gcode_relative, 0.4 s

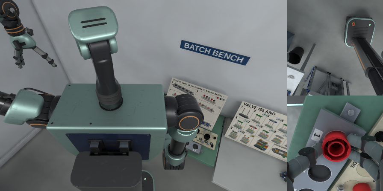R 343 -235 840, 2 1 -100, 100 3 2, 31, tips 0 -24 145, 12 24 146, -12 24 146. L 339 392 1446, 0 0 -100, 0 -100 0, 126, tips 0 75 145, 12 -74 147, -12 -74 147. Base. Camera -235 -92 1882, 66 0 -75, 0 -100 1

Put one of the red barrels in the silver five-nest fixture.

T1 G91 G1 X0.0 Y0.0 Z0.0 A0.0 B0.0 C0.0 S39.7
T1 M100 (thumb) 0.0 -21.3 6.1
T1 M100 (index) 0.0 17.4 4.1
T1 M100 (middle) 0.0 17.4 3.3
T2 G91 G1 X0.0 Y0.4 Z-0.1
